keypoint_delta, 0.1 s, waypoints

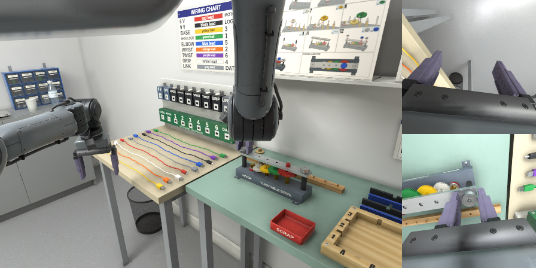R 138 375 839, 0 100 0, -68 0 74, 33. L -351 385 725, 0 100 0, -98 0 -18, 94. Base. Camera 1261, -2 35 94, 100 5 0

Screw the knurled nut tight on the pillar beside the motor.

R500500500516501531483501469 L499499500 B500500500
